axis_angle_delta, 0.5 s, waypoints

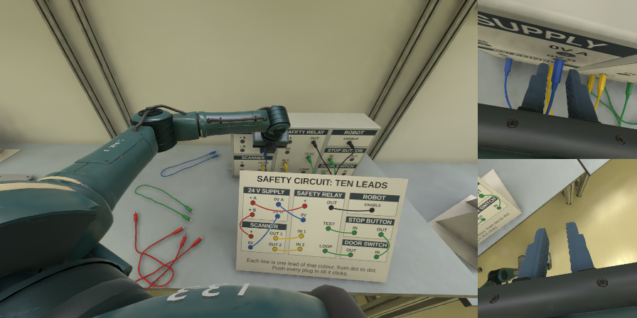R 337 -417 360, 42 0 -91, 1 -100 1, 22. L 623 178 183, 46 22 -86, 42 -91 0, 22. Base. Head 26 40. Camera 106 38 581, 69 34 -64, 44 -90 0

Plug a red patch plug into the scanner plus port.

right position: 0.0 0.0 0.1; gripper: 2.3
left position: -6.4 4.2 6.1; rotation: -0.13 0.42 -0.90 15.4
base: 0.0 0.0 0.0
head: -0.1 0.0
